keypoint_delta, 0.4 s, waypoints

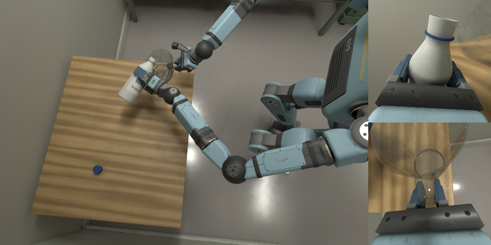R -34 996 601, -67 74 1, 1 0 100, 22. L -192 917 514, -79 0 61, 17 96 21, 73. Camera 1087, 0 95 30, 100 0 0

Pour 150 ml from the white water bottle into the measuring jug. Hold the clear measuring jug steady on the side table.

R500500500500500508500500492 L501500500502492503497510498
